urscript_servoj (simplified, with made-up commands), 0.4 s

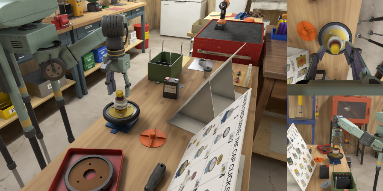R joints -43 112 68 112 61 100 28, 604 -133 162, 0 0 -100, -97 24 0, 58. Torso joints 609. Base. Camera 856 -794 570, -20 83 -53, 98 22 -2
servoj([-0.7497, 1.9578, 1.1887, 1.9527, 1.0646, 1.7501, 0.4829])
rq_move(132)
set_torso([0.609])
set_base([0.000, 0.000, 0.0000])

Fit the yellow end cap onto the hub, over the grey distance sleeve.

servoj([-0.7473, 1.9689, 1.1746, 1.9358, 1.0511, 1.7646, 0.4872])
rq_move(117)
